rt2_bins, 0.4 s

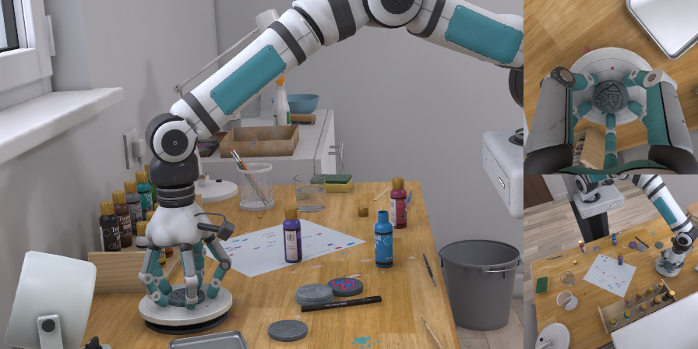R 680 269 793, 0 0 -100, 99 11 0, 64, tips 0 -42 146, 38 -13 145, 23 31 145, -23 32 145, -39 -13 145. Camera 376 1409 1268, 14 -96 -24, -99 -13 -6

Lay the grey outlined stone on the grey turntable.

0 118 121 157 121 126 114 148 128 129 128 129 128 129 130 129 129 127 128 129 127 128 129
